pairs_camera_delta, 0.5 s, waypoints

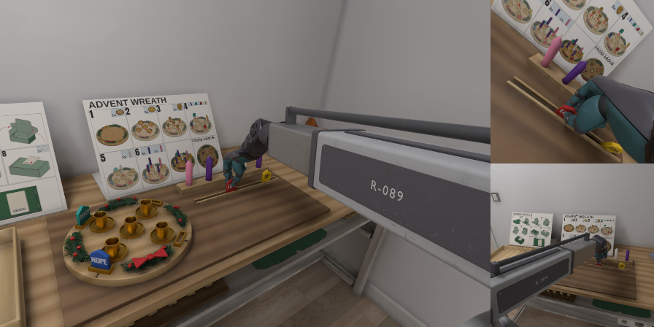R -42 58 885, -9 89 44, -60 -40 69, 5, tips 15 39 121, 23 60 122, 6 58 123, -8 30 76, -17 32 68. Base. Camera 493, 10 -90 -43

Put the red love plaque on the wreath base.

position x=+1 y=-13 z=-7 rotation rx=+0.1 ry=-0.5 rz=-0.2 grip=-5 thumb thumb_x=+1 thumb_y=+10 thumb_z=-3 index index_x=+0 index_y=-2 index_z=-1 middle middle_x=-1 middle_y=-7 middle_z=-3 ring ring_x=+0 ring_y=-2 ring_z=-7 little little_x=+2 little_y=-2 little_z=-8 | base forward=+0 left=+0 turn_left=+0.0
